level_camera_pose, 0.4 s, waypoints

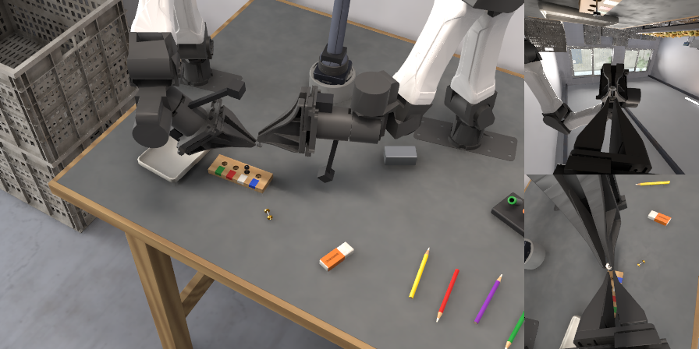R -46 776 773, 66 75 -3, -11 6 -99, 6. L -19 765 771, -99 -3 14, -13 -14 -98, 9. Camera 902, -2 75 67, 100 3 0
R489694443566575497489506401006 L495691443401497514487486402009

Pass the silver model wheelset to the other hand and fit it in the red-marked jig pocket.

R490694443567574497491504401006 L495691443401497514487486402005
